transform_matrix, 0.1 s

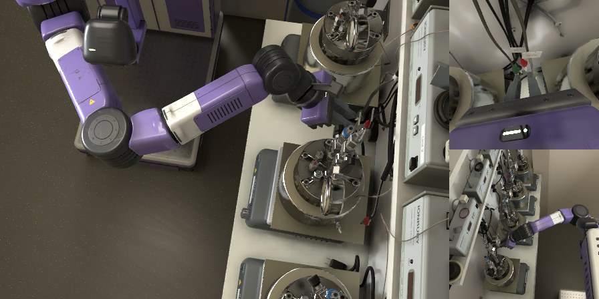R 460 695 152, 0 70 -72, 100 0 0, 18. Camera 895 498 1145, -31 -6 -95, -16 99 -1
matrix: -0.001 1.000 0.001 0.460 0.716 0.000 0.698 0.695 0.698 0.001 -0.716 0.152; gripper: 0.018

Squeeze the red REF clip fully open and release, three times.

matrix: -0.001 1.000 0.001 0.473 0.714 0.000 0.700 0.699 0.700 0.002 -0.714 0.154
